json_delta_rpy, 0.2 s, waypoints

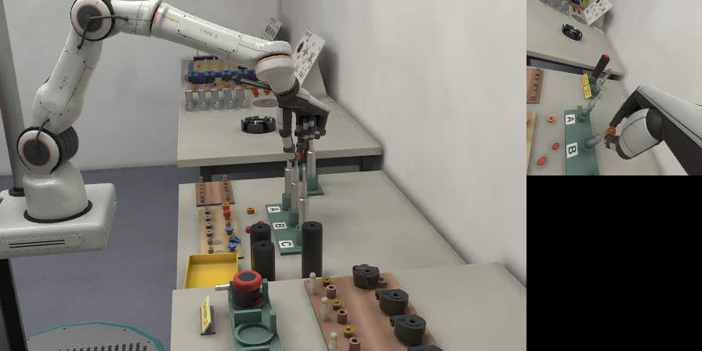R 683 -42 214, 0 0 -100, 66 75 0, 6, tips 21 47 176, 22 84 178, 9 65 89, -15 60 80, -31 60 72. Base. Camera 425 -1483 701, 11 93 -35, 99 -13 -3

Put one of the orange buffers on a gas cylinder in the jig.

{"arm": {"position": {"x": 0.1, "y": -0.1, "z": -5.3}, "rotation": {"roll": 0.0, "pitch": -0.1, "yaw": 0.0}, "grip": 0.00, "thumb": {"thumb_x": 1.6, "thumb_y": 10.9, "thumb_z": -3.0}, "index": {"index_x": 1.0, "index_y": -10.1, "index_z": -3.0}, "middle": {"middle_x": -0.1, "middle_y": 0.0, "middle_z": -0.2}, "ring": {"ring_x": -0.3, "ring_y": 0.5, "ring_z": -0.1}, "little": {"little_x": 0.7, "little_y": -0.1, "little_z": -0.2}}}
